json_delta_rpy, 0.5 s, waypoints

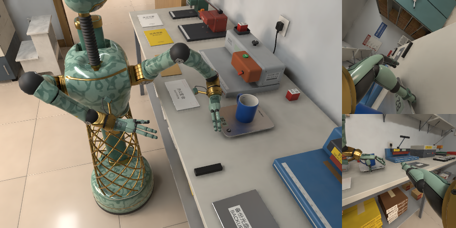R 295 138 55, -31 69 -65, 81 55 20, 25, tips 47 87 63, 23 121 81, 4 128 85. L 328 427 32, 44 4 -90, -87 27 -41, 81, tips 12 12 103, 17 -88 105, 3 -90 105. Camera 994 68 775, -71 18 -68, 25 97 0

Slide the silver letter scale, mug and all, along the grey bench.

{"right": {"position": {"x": -0.1, "y": 0.1, "z": 0.0}, "thumb": {"thumb_x": 0.9, "thumb_y": -0.5, "thumb_z": 0.0}, "index": {"index_x": 0.1, "index_y": -0.1, "index_z": -0.2}, "middle": {"middle_x": -0.4, "middle_y": 0.2, "middle_z": 0.4}}, "left": {"position": {"x": -9.9, "y": 45.1, "z": 0.3}, "rotation": {"roll": 0.5, "pitch": 0.0, "yaw": -0.1}, "thumb": {"thumb_x": -7.9, "thumb_y": 0.4, "thumb_z": -1.2}, "index": {"index_x": 0.0, "index_y": -1.5, "index_z": -0.6}, "middle": {"middle_x": -0.5, "middle_y": 0.1, "middle_z": -0.2}}}
